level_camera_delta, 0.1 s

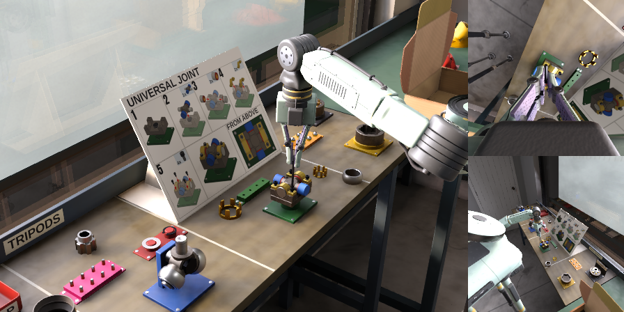R 136 708 1264, 0 100 0, -99 0 13, 4. Base. Camera 876, 0 49 87, 100 0 0

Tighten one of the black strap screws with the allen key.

R498500501500545500496 B500500500
